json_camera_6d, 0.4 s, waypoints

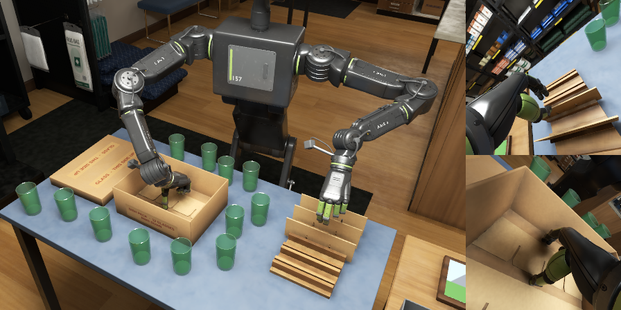R -198 145 1412, -2 79 61, 50 -52 70, 86, tips 15 -4 124, 23 96 126, 6 97 125, -10 40 66, -22 39 59. L 262 173 1174, -1 86 52, 40 -47 79, 20, tips 15 -29 124, 24 -64 125, 6 -65 125, -10 -40 66, -22 -39 60. Base. Camera 981, 3 -80 -60
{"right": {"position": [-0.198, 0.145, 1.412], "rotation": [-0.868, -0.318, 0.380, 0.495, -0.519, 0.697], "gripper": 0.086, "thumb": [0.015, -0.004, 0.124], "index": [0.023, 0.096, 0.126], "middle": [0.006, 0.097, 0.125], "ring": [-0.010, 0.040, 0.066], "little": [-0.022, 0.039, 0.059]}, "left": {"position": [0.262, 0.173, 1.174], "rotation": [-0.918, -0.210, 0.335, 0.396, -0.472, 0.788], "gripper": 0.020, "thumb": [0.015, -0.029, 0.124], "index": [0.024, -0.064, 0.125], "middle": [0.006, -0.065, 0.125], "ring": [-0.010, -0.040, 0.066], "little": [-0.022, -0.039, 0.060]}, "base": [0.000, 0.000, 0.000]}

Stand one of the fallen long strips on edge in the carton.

{"right": {"position": [-0.199, 0.146, 1.414], "rotation": [-0.868, -0.314, 0.384, 0.495, -0.518, 0.697], "gripper": 0.056, "thumb": [0.015, 0.006, 0.125], "index": [0.023, 0.086, 0.125], "middle": [0.006, 0.087, 0.125], "ring": [-0.009, 0.040, 0.065], "little": [-0.021, 0.038, 0.058]}, "left": {"position": [0.262, 0.173, 1.173], "rotation": [-0.915, -0.210, 0.344, 0.403, -0.467, 0.787], "gripper": 0.020, "thumb": [0.015, -0.030, 0.124], "index": [0.024, -0.064, 0.125], "middle": [0.006, -0.065, 0.125], "ring": [-0.010, -0.040, 0.066], "little": [-0.022, -0.040, 0.059]}, "base": [-0.001, 0.000, 0.000]}
